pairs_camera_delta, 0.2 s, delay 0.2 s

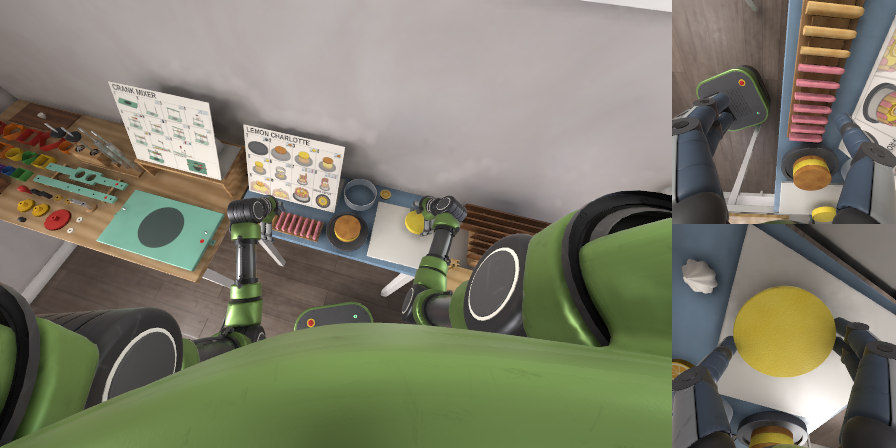R 353 -12 983, 0 42 91, 29 87 -40, 102, tips 0 -60 146, 12 59 147, -12 59 147. L -227 -1 870, 0 42 91, 29 -87 40, 116, tips 0 67 145, 12 -66 146, -12 -66 146. Base. Camera 933, 0 -42 -91

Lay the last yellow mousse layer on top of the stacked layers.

R: position x=-96 y=-6 z=-37 rotation rx=+0.0 ry=-6.1 rz=-13.4 grip=-14 thumb thumb_x=+0 thumb_y=+4 thumb_z=+1 index index_x=+0 index_y=-3 index_z=+1 middle middle_x=+0 middle_y=-4 middle_z=+1 | L: position x=+0 y=+0 z=+0 rotation rx=+0.1 ry=+0.0 rz=+0.0 grip=+1 thumb thumb_x=+0 thumb_y=+0 thumb_z=+0 index index_x=+0 index_y=+0 index_z=+0 middle middle_x=+0 middle_y=+0 middle_z=+0 | base forward=+0 left=+0 turn_left=+0.0
